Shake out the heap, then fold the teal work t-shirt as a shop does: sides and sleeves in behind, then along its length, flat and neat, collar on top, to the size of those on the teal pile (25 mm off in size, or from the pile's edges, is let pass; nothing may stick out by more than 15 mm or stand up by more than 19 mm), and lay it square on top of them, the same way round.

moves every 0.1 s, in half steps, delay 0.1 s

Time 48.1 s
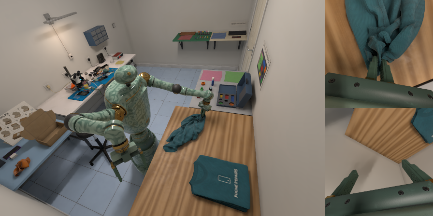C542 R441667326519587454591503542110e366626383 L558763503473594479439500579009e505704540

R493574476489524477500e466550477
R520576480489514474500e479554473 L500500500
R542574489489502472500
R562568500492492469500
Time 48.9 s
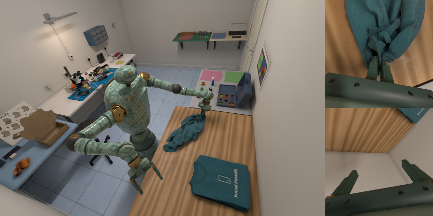C542 R465698328557563447582465546110e362655368 L558763503473594479439500579009e505704540

R611520573495464455500
R610500583495460452500
R603480590496456450500
R596462599493452450500
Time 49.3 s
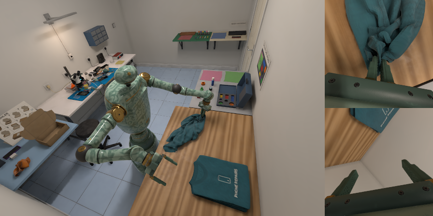C542 R489698346588536468548443567110e369673364 L558763503473594479439500579009e505704540

R586450604489448452500e540562492
R573444608485446453500e545556495
R562444616480442457500
R548454622478440466500
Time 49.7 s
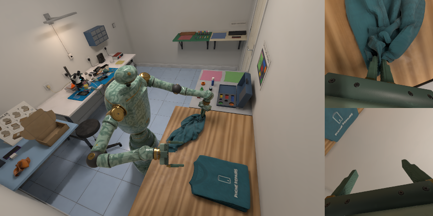C542 R507687371600502506496443582110e379686363 L558763503473594479439500579009e505704540

R533466627473440470500e561538502
R522482633469440477500e564536505
R514504633465438487500e571528506
R506522626462440493500e571516506
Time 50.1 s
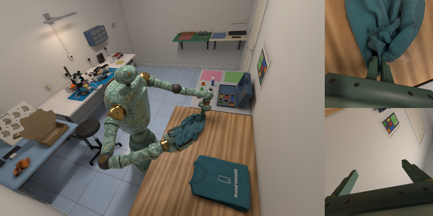C542 R512683401585492552449466579110e393693363 L558763503473594479439500579009e505704540

R498536617459444498500e571508509
R492548603456448504500e569502510
R490558589453452510500e569496513
R490564572452456514500e569492516
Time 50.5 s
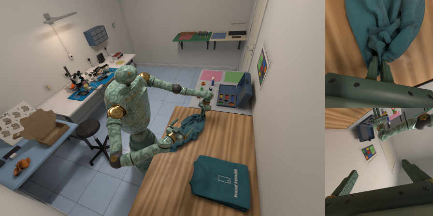C542 R511693425557516580420488559110e408694366 L558763503473594479439500579009e505704540

R490564555452462517500e565486517
R490564538450470518500e562482517
R491560523450476518500e556480517
R494554511452480520500e556478520
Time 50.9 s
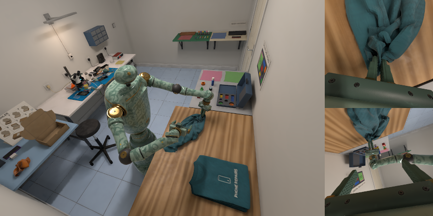C542 R509708434533552579409495541110e422691370 L558763503473594479439500579009e505704540

R497544500453484518500e551474520
R499536490455490517500e545474520
R500528486457494517500e538474519
R503520483460498514500e535476519
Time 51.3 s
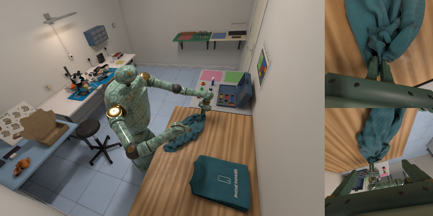C542 R509716433518579558406496534110e432686374 L558763503473594479439500579009e505704540

R504514482463500511500e532476519
R504508482469502511500e528478517
R503504480472502508500e524480516
R503502483476502507500e518484513
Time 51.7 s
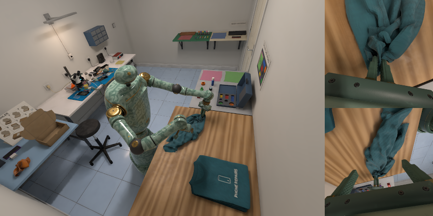C542 R510719428511592536407497536110e438681378 L558763503473594479439500579009e505703540

R501498487482504504500e516486510
R501498490486504503500e510492507
R501496493490502501500
R501498496493500501500
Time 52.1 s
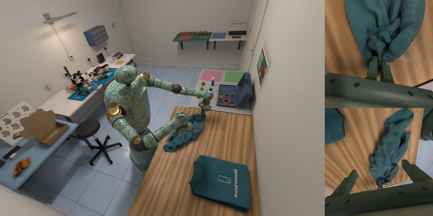C542 R511718426510596525408499539110e441679379 L558763503473594479439500579009e505704540

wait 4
R499498501
hold
R497498500
R497498500
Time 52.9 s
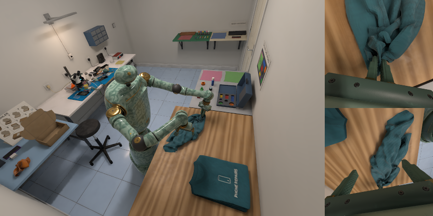C542 R511718425509597524408499538110e441678380 L558763503473594479439500579009e505704540

R499498501
hold
L500500500500502500511
hold
L500498500501500499520
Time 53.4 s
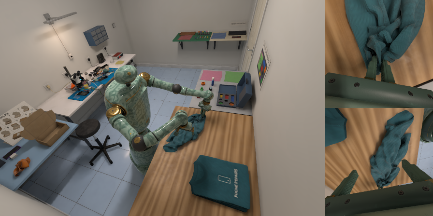C542 R511718426509597524408499539110e441678380 L558763503472594479440500580020e506703540

hold
R499500501500500500495 L499496501500498500500
R504506507 L500468508503490497500
R510512516500502500491 L503434517506480494500
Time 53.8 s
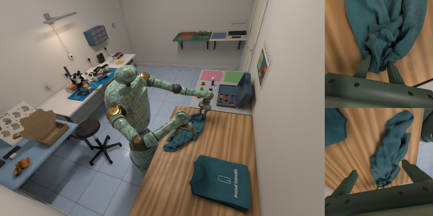C542 R511719426509597524408499539105e442678380 L558762503473594480438500579040e505705542

R511514520 L503418523507474493500
R513516521 L500418523507474493500
R510514516 L494444514507472496500
R507510513501500501495 L490474504507468499500
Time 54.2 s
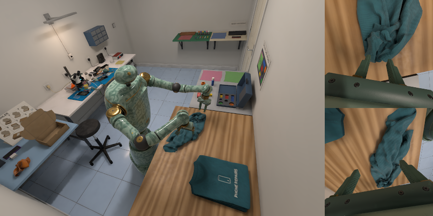C542 R514722430509597524408499539100e445680383 L559745507483597481424500566040e505706553

R506508511 L486488500507468501500e494510517
R507508510500500500497 L486488503507468501500e496510516
R507508510 L486488503506468500500e497504520
R506508511500500497497 L486490503506466500500e497500520
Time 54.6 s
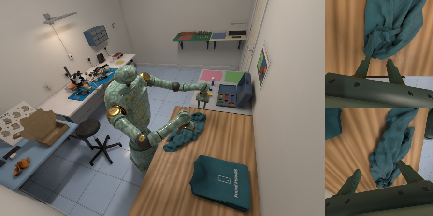C542 R516724432509597524408498539092e447681385 L556742508488598482411497545040e504708557

R506508511 L486490500507468501500e499498518
R506508511500500500500 L486490500507468501500e500498517
R507508510 L487490501506468500500
R507508510500500500495 L486488503506468500500
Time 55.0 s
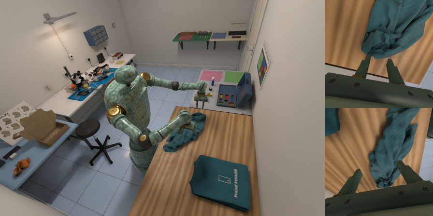C542 R517726435509597524408499539089e448683387 L554740508492599485402496520040e504708561

R506508511 L484488504506468500500
R506508511500500500497 L486490503507468501500
R506508511 L486490503507468501500
R507508510 L486488503507468499500
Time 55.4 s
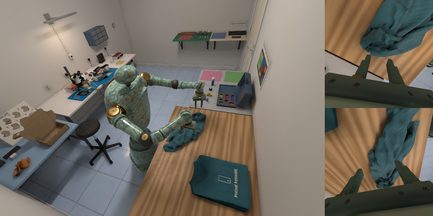C542 R519728437509597524408499539081e450684389 L551738509496599488400495495040e505705565

R507508510 L487488504507468499500
R506508511500500500495 L486490503506468500500
R506508511 L486488503507466501500
R506508511500500500497 L486488503507466501500
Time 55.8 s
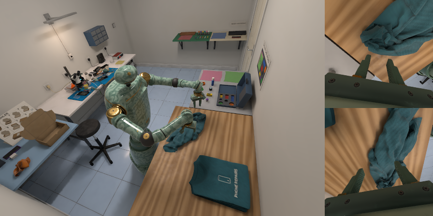C542 R521730439509597524408499539076e452685391 L548736509499600493405497470040e506702568

R504508510 L486488503506468500500
R506510511500500500497 L484490504506468500500e503488506
R507510510 L486490503506468500500
R507508510 L486490503506468500500
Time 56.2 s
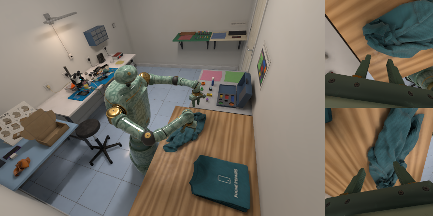C542 R522732442509597524408498539070e453686394 L545734510500600498415499447040e506698569

R506508511 L487494501506468500500
R506508511499500499495 L490498501503468500500
R504508510 L493500501500468500500
R504508510500500500497 L493500501499468501500
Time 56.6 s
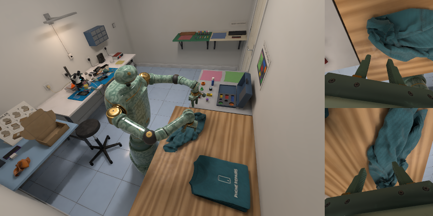C542 R524735444509597524408499539065e454687396 L542733510500600501431501427040e507695571

R506508511 L492500500500468500500
R506508511501500499497 L492500500500466500500
R504508510 L493502501500468500500
R506508511500500500500 L493500501500468500500e499500504
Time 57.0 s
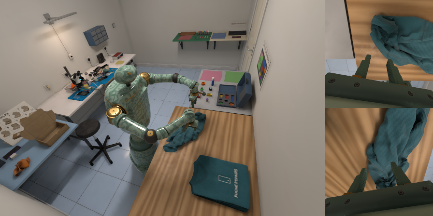C542 R525737446509596525408499539059e456688398 L541733510500600500452500412040e507693572

R504508513 L493500501500468500500
R504508513500500500495 L492502500500468500500
R504508510 L492502500500468500500
R504508510500500500497 L493500501500466500500
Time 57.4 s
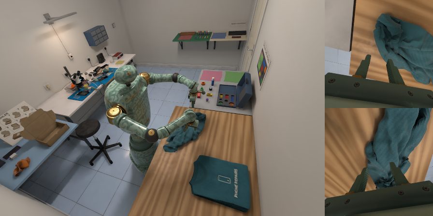C542 R526739449509597524408499539054e457689401 L540734510500600500475500403040e507692573

R506508511 L493500501500466500500
R506508511500500500497 L492500500500468500500
R506508511 L492502500500468500500
R504508510 L493502499500468500500
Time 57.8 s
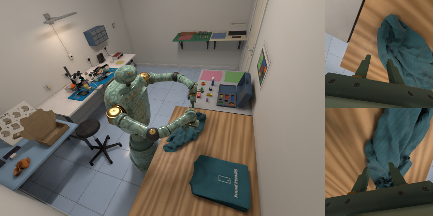C542 R528741451509597524408498539048e458690403 L538734510500600501500501400040e507691575

R504508510 L493500501500468500500
R506508511500500500495 L493500501500468500500
R504508513 L493500501500468500500
R503508511499500499497 L493502501500468500500e499502504
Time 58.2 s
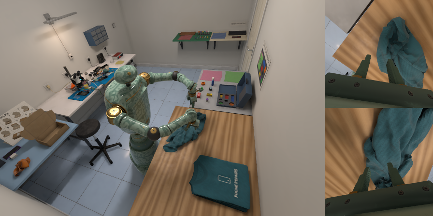C542 R529743454509597525408498539043e460691406 L537734510500600501525501403040e507689576

R504508510 L492500500500468500500
R504508510 L492500500500470500500
R504504507 L494500500499480499500
hold
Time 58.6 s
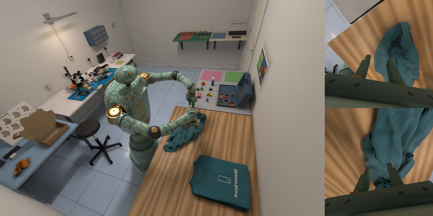C542 R530745456509597524408499539040e460691408 L535735510500600500547500412040e507689577

hold
hold
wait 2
L503500500
hold
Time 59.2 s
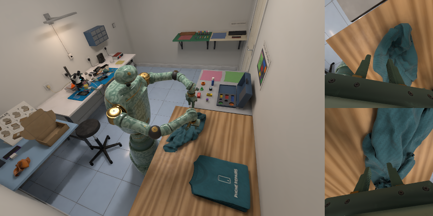C542 R530745456509597524408499539040e460691408 L536735510500600500548500412040e507689577

hold
hold
R507514521
R518530544501500501503
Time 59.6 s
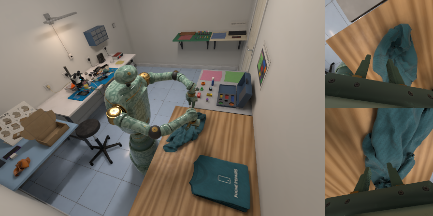C542 R531746457509597524408499539040e461692410 L536735510500600500548500412040e507689576

R522534554
R520534551
R510534533
R504532513
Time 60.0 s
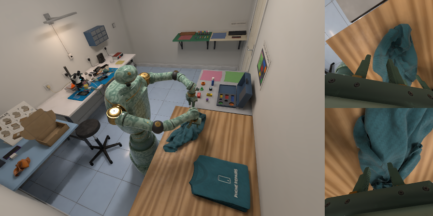C542 R535754468508597524408498539043e464695423 L536735510500600500548500412040e507689576

R501534504
R500534506
R501534507
R500530506
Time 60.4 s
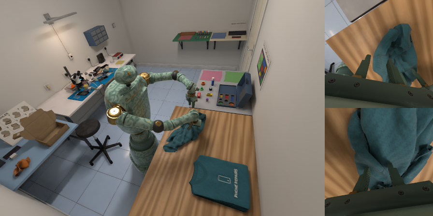C542 R536761469509597525408498539043e464698427 L536735510500600500548500412040e507689576

R500518503500502500497
R499506501500502500492
R497500503
R494498503499500499494
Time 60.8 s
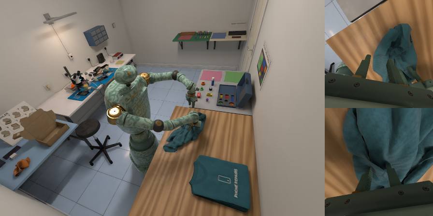C542 R535764469509597525408498539035e464699429 L536735510500600500548500412040e507689576

R493498501
R493498501500500500493
R492498503
R492500503500500500493
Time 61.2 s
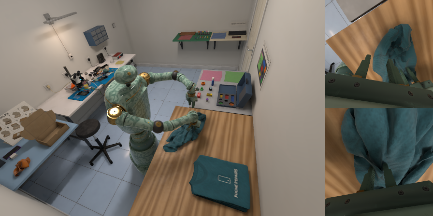C542 R534764470509597524408499539022e463700426 L536735510500600500548500412040e507689576

R493500501
R493498501500500500492
R490498504500500500492
R487500504
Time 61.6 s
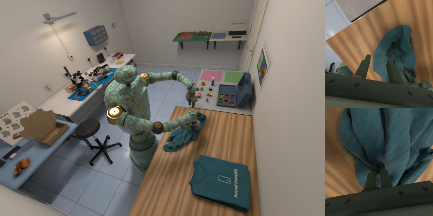C542 R532764470509597524408499539009e463701424 L536735510500600500548500412040e507689576

hold
hold
R499498501
hold
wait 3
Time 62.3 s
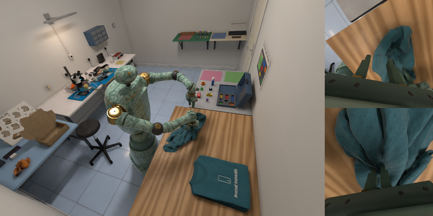C542 R531764471509597524408499539009e462701423 L536735510500600500548500412040e507689576

R500494497
R501474484
R502452470
R502442465
R502440465
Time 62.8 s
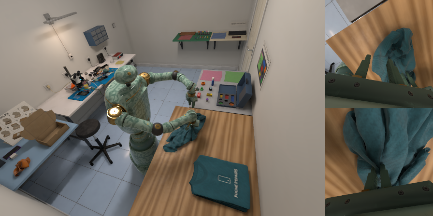C542 R532757466509597524408499540009e462697418 L536735510500600500548500412040e507689576

R503442466
R503442466
R502440465501498499500
R500446469
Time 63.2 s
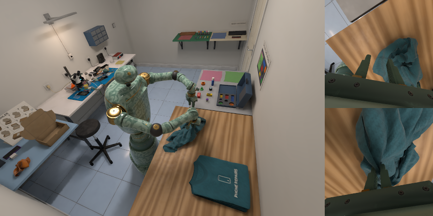C542 R533744459509597524408499539009e462689411 L536735510500600500548500412040e507689576

R501468482
R500488494
hold
hold
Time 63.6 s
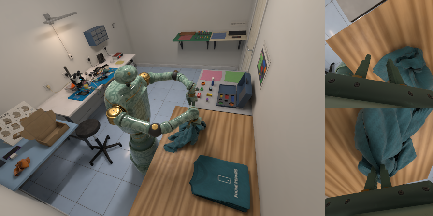C542 R533739455509596525408499539009e462687409 L536735510500600500548500412040e507689576

hold
hold
hold
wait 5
R500498500510500496500 L480518472493494504503
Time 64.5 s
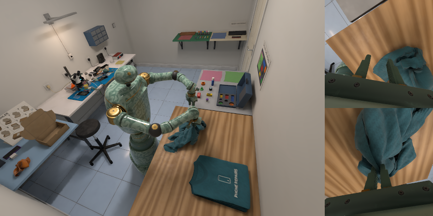C542 R533739455509596525408499539009e462687409 L536735510500600500548500412040e507689576

R501498499520502492500 L462538442483486508506
R499500496523502492500 L455544429479484510500
R500498497523500492500 L458542432479484510504
R500498500524500490500 L456544433479484510500
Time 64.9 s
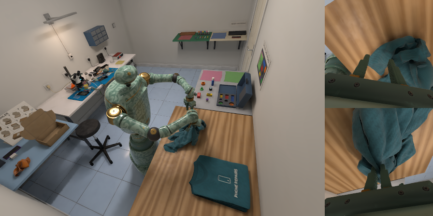C542 R533739455515591540408498539009e458693404 L527744496494599486558492419050e506696572

R499498499523500492500 L459540436480486508500e487548479
R499498499514500494500 L475522460489492506500e492534486
L490506487e496512496
hold
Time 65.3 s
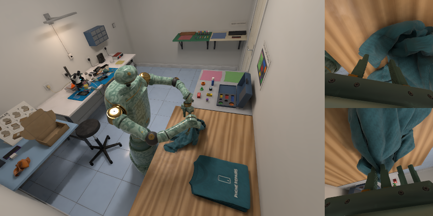C542 R533739455519585549408498539009e455697401 L522750488490597477563488424050e505703569

hold
hold
hold
hold
hold
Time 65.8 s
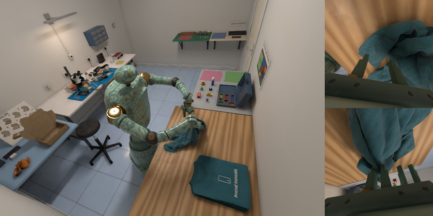C542 R533738455519585549408498539009e455697401 L522750488491597477563488424050e504703569

hold
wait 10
L486510483500498500497
L475520466
L470524462499500499500
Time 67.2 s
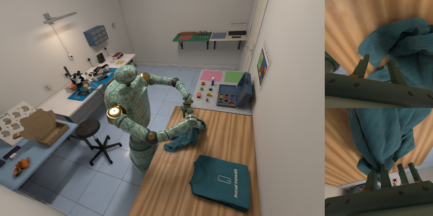C542 R533739455519585549408498539009e455697401 L519752484491597477564488424047e504705566

L473526465
L483528480
L493532493
L500534500
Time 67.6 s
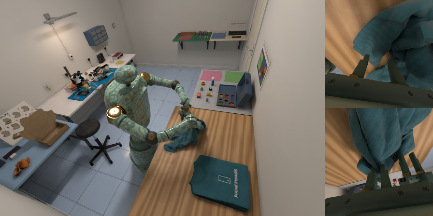C542 R533738455519585549408498539009e455697401 L516759479491597476564487424047e503709563

L500534500
L499532501
L499530501
L499518499
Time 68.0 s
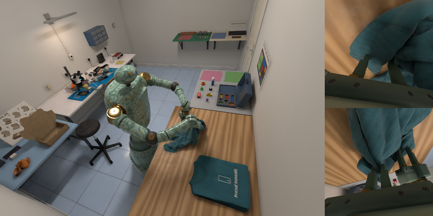C542 R533738455519585549408498539009e455697401 L516766479491597476564487424047e501712562

L499504499500500500494
L501498499
L503498497499500499494
L504498496
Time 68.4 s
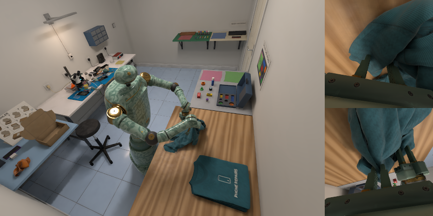C542 R533738455519585549408498539009e455697401 L516767479491597476564487424038e501713562

L504498496500500500494
L504498493
L504500493500500500494
L503500494
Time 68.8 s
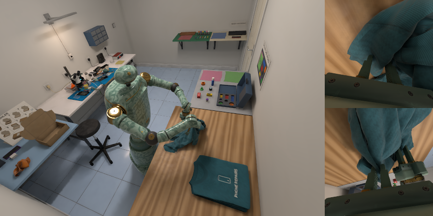C542 R533739455519585549408498539009e455697401 L517767477491597476564487424026e501713560

L503498494500500500494
L504498493
L506498494500500500494
L504500496
